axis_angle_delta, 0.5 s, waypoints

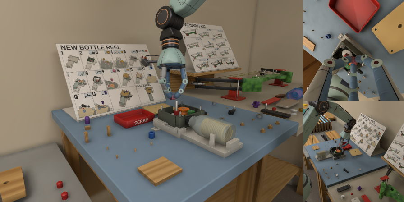R 435 180 96, -25 16 -96, 14 -97 -20, 11, tips 0 -12 146, 12 6 146, -12 7 146. Base. Camera -22 610 243, 77 -58 -26, -60 -80 -1

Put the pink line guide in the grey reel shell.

position: 0.2 -0.9 -1.6; rotation: -0.22 0.21 -0.95 9.6; gripper: 0.0; thumb: 0.0 0.3 -0.2; index: -0.7 -0.3 -0.3; middle: 0.8 -0.3 -0.3
base: 0.0 0.0 0.0
